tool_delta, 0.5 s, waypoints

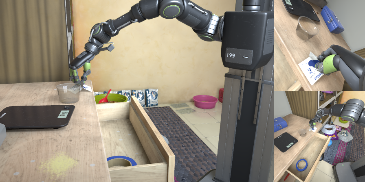R -227 279 1076, 2 100 6, -87 5 -50, 1, tips 17 44 111, 24 60 112, 6 62 113, -11 59 112, -28 60 99. Camera 473, 0 28 96, 100 0 0

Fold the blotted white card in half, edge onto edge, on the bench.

R493521478477494501499t501506497i500495499m500500500r500499500l500500500
